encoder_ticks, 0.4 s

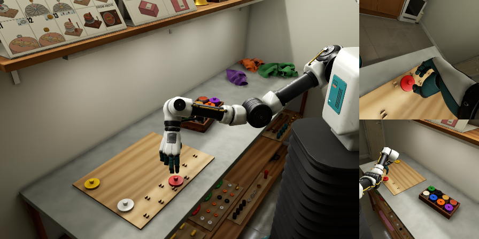R joints 55 -11 52 29 -95 -71, 606 -22 87, 0 0 -100, 9 100 0, 28, tips 15 25 124, 23 68 125, 6 68 125, -10 40 66, -22 40 60. Torso joints 350. Base. Camera 577 851 792, 1 -87 -50, -100 0 -1
2670,1920,2644,2375,968,1240,28,15,25,124,23,68,125,6,68,125,-10,40,66,-22,40,60,350,0,0,2048

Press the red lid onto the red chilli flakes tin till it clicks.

2672,1928,2532,2380,1063,1181,29,15,25,124,24,69,125,6,69,125,-10,40,66,-21,40,60,350,0,0,2048
